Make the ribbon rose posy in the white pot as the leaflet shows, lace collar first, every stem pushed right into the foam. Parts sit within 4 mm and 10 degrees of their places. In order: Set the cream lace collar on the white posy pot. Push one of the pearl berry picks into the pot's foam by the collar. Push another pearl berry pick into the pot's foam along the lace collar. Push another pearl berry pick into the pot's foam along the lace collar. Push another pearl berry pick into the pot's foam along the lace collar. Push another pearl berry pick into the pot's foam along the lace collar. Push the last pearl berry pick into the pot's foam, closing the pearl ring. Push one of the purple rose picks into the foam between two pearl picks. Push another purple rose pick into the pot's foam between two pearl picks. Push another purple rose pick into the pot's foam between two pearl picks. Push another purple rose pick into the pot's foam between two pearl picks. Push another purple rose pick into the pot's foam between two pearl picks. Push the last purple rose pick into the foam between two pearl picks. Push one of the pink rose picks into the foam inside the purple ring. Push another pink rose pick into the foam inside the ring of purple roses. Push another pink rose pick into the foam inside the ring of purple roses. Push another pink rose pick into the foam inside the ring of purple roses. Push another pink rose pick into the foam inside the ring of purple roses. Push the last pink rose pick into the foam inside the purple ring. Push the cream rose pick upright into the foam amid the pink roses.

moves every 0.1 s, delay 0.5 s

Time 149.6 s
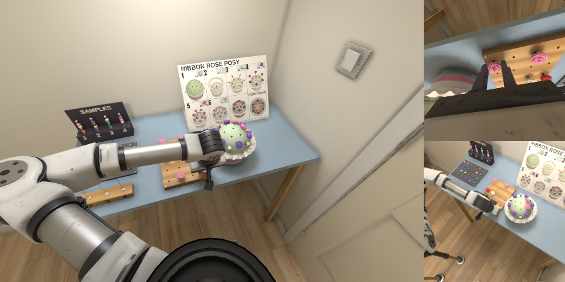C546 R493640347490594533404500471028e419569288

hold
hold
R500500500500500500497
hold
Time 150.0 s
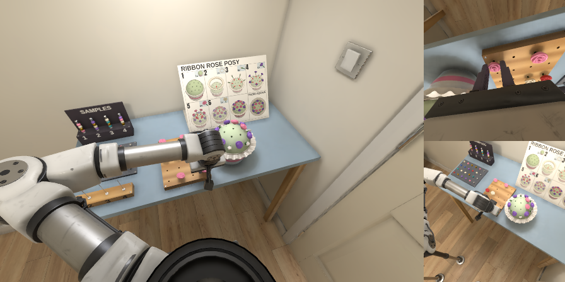C546 R493640347490594533404500471025e419569288

hold
R500500500500500500497
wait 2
R500491500500500500497
R500481501500499500500e501493499
R502470506497496498500e504488503
R505462512493492496500e507486510
R508455518490489494497
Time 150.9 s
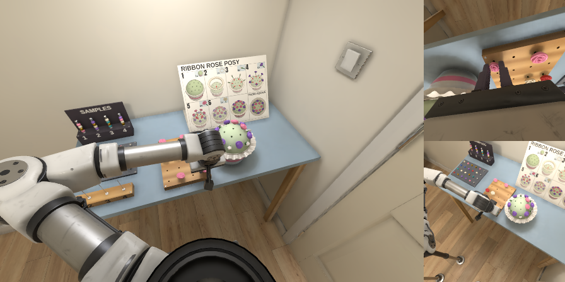C546 R493639347490594533404500471020e419569288

R510452521489488493500
R511454525488487493500
R512457528488486493500
R514464534488486492500
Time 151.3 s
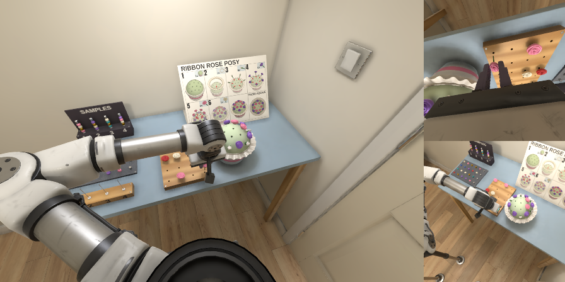C546 R493631348490595530406501467018e420566288

R516471539489486492500
R517484545489487493500
R518495546489488494500
R517504538490489494500
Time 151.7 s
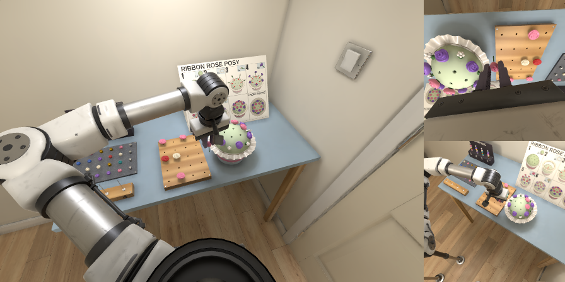C546 R497612357496599513413503451017e425559296

R515508526493491495500
R509507513496494497500
R504504505
hold
